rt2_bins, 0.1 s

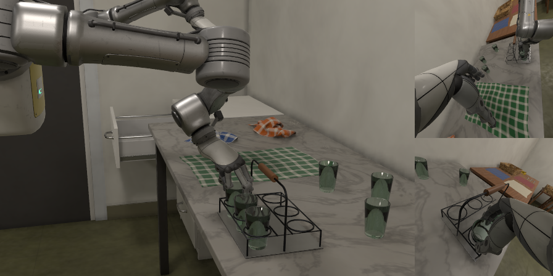R 582 -21 879, 24 9 -97, 37 -93 1, 53, tips 13 14 134, 26 83 136, 8 84 136, -11 47 60. L 620 375 1163, 0 0 -100, -63 78 0, 104, tips 9 10 133, 25 -112 135, 6 -113 135, -11 -113 131. Base. Camera 216 -1063 1319, 26 93 -26, 96 -27 0

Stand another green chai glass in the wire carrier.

0 128 128 128 128 128 128 93 128 128 128 128 129 128 128 130 128 128 127 131 128 128 128 128 128 128 0 128 128 128 128 128 128 128 128 128 128 128 128 128 128 128
